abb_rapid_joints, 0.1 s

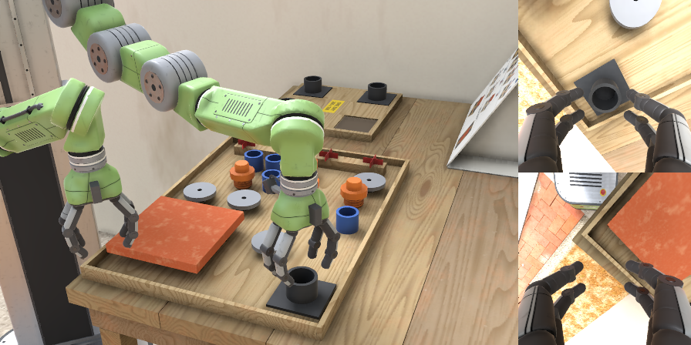R joints -43 23 46 42 121 146 70, 466 154 908, 1 0 -100, -8 100 0, 61, tips 19 -38 147, 18 38 147, -18 38 147, -18 -38 147. L joints 27 55 15 24 141 116 42, 618 469 878, 0 0 -100, -31 95 0, 61, tips 18 38 146, 18 -39 147, -18 -39 147, -18 39 147. Torso joints 669. Base. Camera 1456 174 1515, -86 24 -46, 29 96 -5
T_ROB_R: MoveAbsJ [-42.7,23.4,46.1,41.9,121.1,145.9,69.6], vmax, fine, tool0;
T_ROB_R: g_MoveTo 60.5;
T_ROB_R: Set_thumb [18.7,-38.1,147.0];
T_ROB_R: Set_index [18.4,38.5,146.7];
T_ROB_R: Set_middle [-18.4,38.2,146.5];
T_ROB_R: Set_ring [-18.4,-38.0,146.6];
T_ROB_L: MoveAbsJ [27.1,54.8,15.2,23.8,141.3,115.9,42.0], vmax, fine, tool0;
T_ROB_L: g_MoveTo 60.9;
T_ROB_L: Set_thumb [18.4,38.4,146.4];
T_ROB_L: Set_index [18.4,-38.5,146.8];
T_ROB_L: Set_middle [-18.4,-38.9,146.6];
T_ROB_L: Set_ring [-18.4,38.6,146.7];
Set_torso [669.4];
Set_base [0.0,0.0,0.0];

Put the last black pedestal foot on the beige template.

T_ROB_R: g_MoveTo 60.9;
T_ROB_R: Set_index [18.4,39.3,146.6];
T_ROB_R: Set_middle [-18.4,38.1,146.6];
T_ROB_R: Set_ring [-18.4,-38.3,146.6];
T_ROB_L: MoveAbsJ [27.2,56.1,10.7,23.7,144.0,110.9,44.5], vmax, fine, tool0;
T_ROB_L: g_MoveTo 52.9;
T_ROB_L: Set_thumb [18.3,33.4,146.4];
T_ROB_L: Set_index [18.4,-33.5,146.8];
T_ROB_L: Set_middle [-18.4,-33.9,146.6];
T_ROB_L: Set_ring [-18.4,33.6,146.7];
